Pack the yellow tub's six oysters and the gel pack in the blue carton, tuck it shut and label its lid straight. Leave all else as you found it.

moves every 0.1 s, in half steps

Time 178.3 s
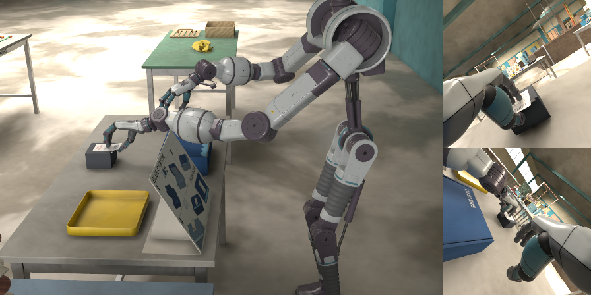C524 R445708822463593502423471443066t522515653i534601655m509601654e582678892 L385726761447585501585553498029t522468653i533419655m509418655e537686705

L508498500t500496500i500506500m500505500
L507498502t500496500i500506500m500505500e502500487
L506498500t500496500i500506500m500505500e500500489
L506494500t500495500i500506500m500505500
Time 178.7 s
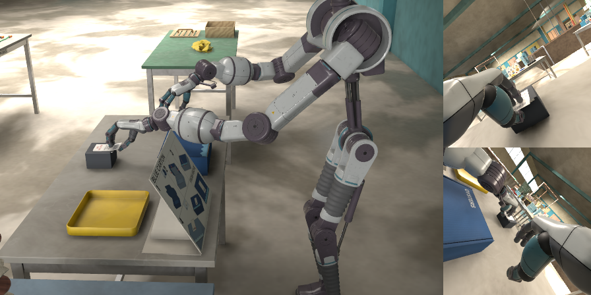C524 R445708822463593502423471443066t522515653i534601655m509601654e582678892 L387725762447585501585553498018t522464653i533427655m509424655e538686703

L507496499t500495500i500506500m500505500
L507498499t500495500i500506500m500505500
L507496499t500495500i500506500m500505500
L506496500t499495500i500502499m500506500
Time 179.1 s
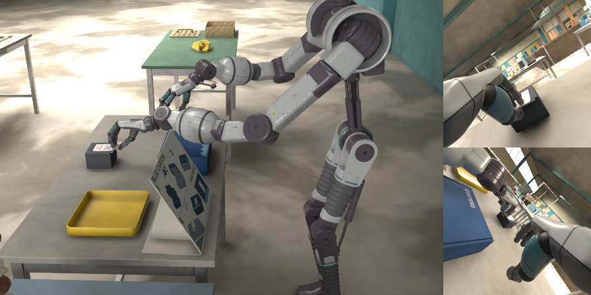C524 R445708822463593502423471443066t522515653i534601655m509601654e582678893 L388725761447585501585553498007t522459653i534431656m509430655e539687702

L506496500t499500500m500506500
Lt500497499i499506498m500501499
Lt501493497i499507498m500503497
L503500500t501489497i499507498m499504496
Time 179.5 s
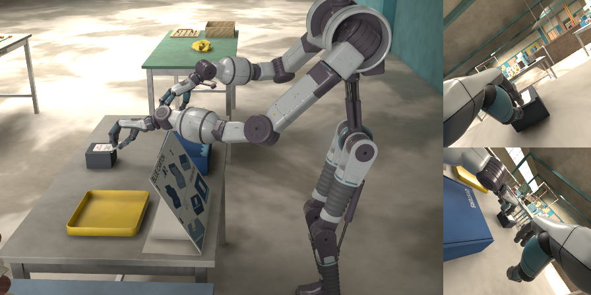C524 R445709822463593502423471443066t522515653i534601655m509601654e582678892 L389724761447585501585553498004t521457653i534434655m509432655e539688701

hold
Lt501492498i498507498
hold
Lt501494498
